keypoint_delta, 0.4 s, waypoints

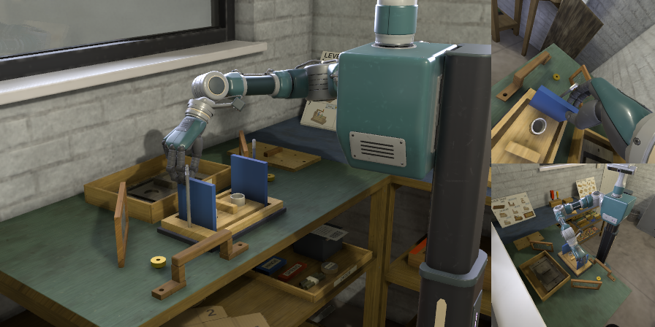R -140 493 1322, -1 100 -4, -60 -4 -80, 14, tips 15 33 124, 24 62 125, 5 62 125, -10 43 56, -22 41 51. Base. Camera 1486, 0 33 94, 100 1 0

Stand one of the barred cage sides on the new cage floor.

R502426505515501520484499481t500487500i500512500m501512500r500498508l500498506 B500500500
